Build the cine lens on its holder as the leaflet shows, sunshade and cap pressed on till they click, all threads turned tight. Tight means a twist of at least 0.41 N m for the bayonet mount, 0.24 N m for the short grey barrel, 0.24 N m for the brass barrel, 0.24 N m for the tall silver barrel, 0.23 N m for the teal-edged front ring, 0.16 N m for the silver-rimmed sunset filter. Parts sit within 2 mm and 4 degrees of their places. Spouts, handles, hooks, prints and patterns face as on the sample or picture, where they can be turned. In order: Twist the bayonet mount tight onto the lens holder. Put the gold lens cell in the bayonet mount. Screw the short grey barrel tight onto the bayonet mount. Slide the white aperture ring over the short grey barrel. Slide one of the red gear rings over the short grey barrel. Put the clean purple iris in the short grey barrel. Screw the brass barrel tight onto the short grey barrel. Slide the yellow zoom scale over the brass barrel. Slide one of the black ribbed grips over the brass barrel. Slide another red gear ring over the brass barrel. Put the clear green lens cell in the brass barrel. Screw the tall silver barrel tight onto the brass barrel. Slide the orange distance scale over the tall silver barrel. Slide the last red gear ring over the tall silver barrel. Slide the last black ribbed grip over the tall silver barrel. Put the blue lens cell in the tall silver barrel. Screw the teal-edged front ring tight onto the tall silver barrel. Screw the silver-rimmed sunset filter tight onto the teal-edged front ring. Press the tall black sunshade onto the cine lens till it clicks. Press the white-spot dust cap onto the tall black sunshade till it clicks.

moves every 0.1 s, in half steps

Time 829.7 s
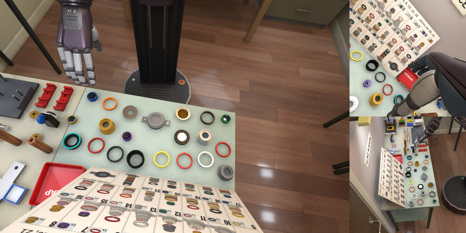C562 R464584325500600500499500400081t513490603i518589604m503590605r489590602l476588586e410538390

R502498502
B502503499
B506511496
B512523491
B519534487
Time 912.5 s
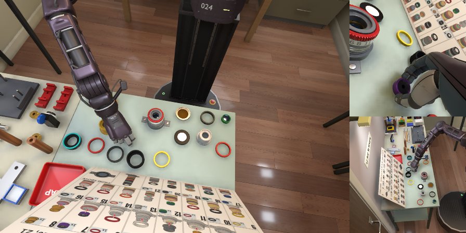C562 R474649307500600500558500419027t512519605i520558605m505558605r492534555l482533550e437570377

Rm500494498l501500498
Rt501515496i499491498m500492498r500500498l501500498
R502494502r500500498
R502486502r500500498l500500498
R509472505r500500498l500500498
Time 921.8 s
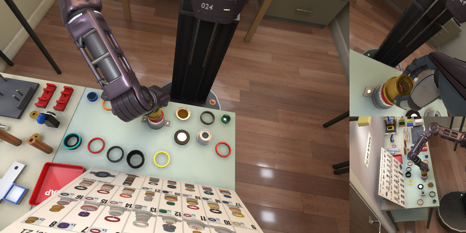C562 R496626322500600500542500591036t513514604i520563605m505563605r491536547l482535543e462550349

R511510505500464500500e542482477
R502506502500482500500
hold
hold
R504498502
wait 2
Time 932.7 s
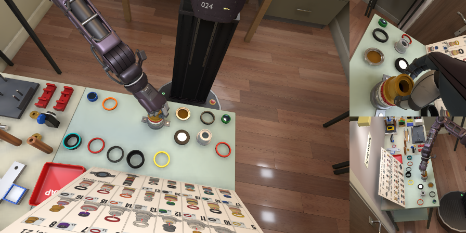C562 R498631322499600500582501443036t512514604i520563605m505562605r492535548l482534543e440551373

R502498502502550498500e492510515
R504498502500552498500t503519496r500501499l500501499e471552533
R502500502500570502500e470590535
R500500500500594502500
R498498500500612502500
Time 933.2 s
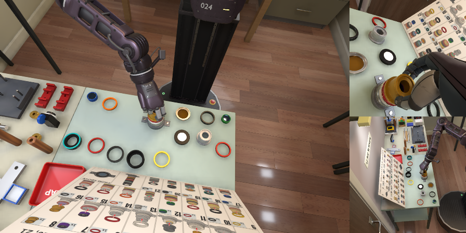C562 R498631323500600501538501407035t511515604i520563605m505562605r492535547l482535542e436562378

R500498500498620500500e522540457
R500498500498610500500e537516436
R502498502498596500500e551482418
R504500502502588502500
R504500502502598502500t505519496r499501499e624372382
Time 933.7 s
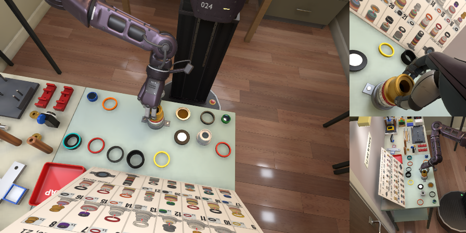C562 R498631323502600500456501410035t511515604i520563605m505563605r492535547l482535542e445562363

R500498502502610504500e649364389
R498496502501618506500e642400418
R500498502500616504500e619442445
R500498502500602502500e599456463
R502498502500580502500e580464477
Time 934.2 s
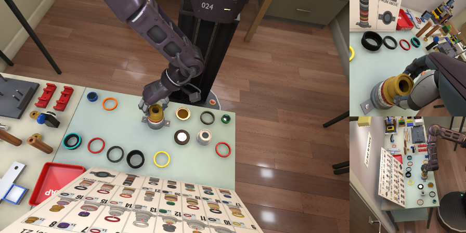C562 R497631323501600499403500476035t514514604i520563605m505562605r491536547l482535542e475540345

R502496502502550502500
Re524490495
R502498500502506500500
Rt501519496i498490498
hold
Rt501510499i499495499m500496499
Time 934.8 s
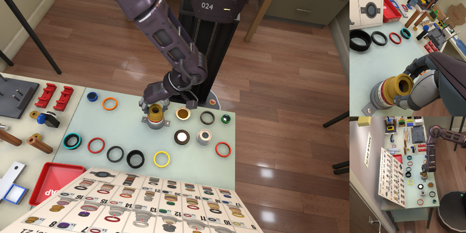C562 R497631323500600500400500492036t513514605i520563605m505562605r491536547l482535542e481538343

R502498502500498500500t501500500i501500500m500499500
Rt501498500i501502500m500502500
Rt501496500i500504500m500504500
R502498500500484500500t500495500i500506500m500508500r500500501l500500501
R502498500500460500500t499496500m500506500r501497503l500499503
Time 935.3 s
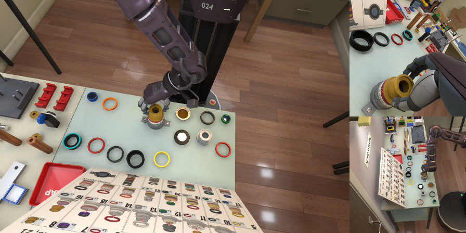C562 R497631323501600500401501485047t514509605i520568605m505568605r491536547l481535543e481537343

R500498500498432500500t499499500r500499504l501498505
R500500502498406500500r500498504l500499503
R502500502500390500500t499501500r500500505l501498503e435498531
R504500502500386500500i499500500l501499503e402518545
R502498500500386500500r500500503e380536561
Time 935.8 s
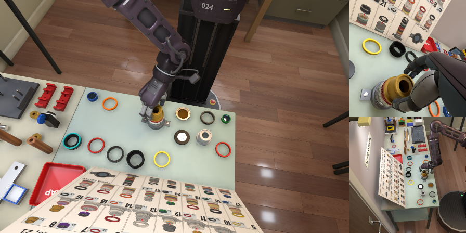C562 R497631323500600501444501417049t513509605i520570605m505570605r492534554l482532548e469536349

R502498500498384500500e372542578
R502498500498384500500r500500501l500500501e383542589
R504500500498384500500e401538591
R502498498498392500500e428530578
R502498498500408498500e454518555
